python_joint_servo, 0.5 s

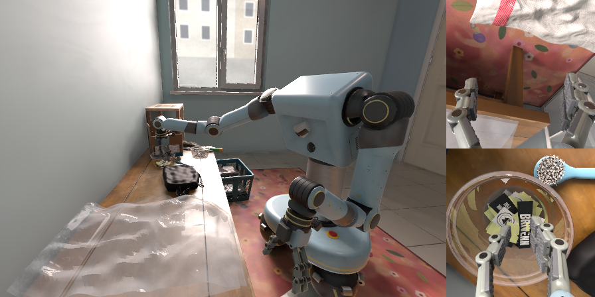R joints 76 42 42 19 -98 -66, 603 -665 443, -7 -11 -99, -58 82 -5, 28. L joints 24 0 127 0 -108 -1, 486 240 385, 25 0 -97, 1 100 0, 104. Torso joints 7. Camera 823 541 850, -45 -85 -28, -89 46 1
right.servo_j([1.329, 0.729, 0.734, 0.335, -1.708, -1.153])
right.gripper.move(0.028)
left.servo_j([0.416, -0.005, 2.220, -0.004, -1.889, -0.013])
left.gripper.move(0.104)
torso.move(0.007)

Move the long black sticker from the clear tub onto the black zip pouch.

right.servo_j([1.291, 0.746, 0.765, 0.376, -1.726, -1.109])
right.gripper.move(0.027)
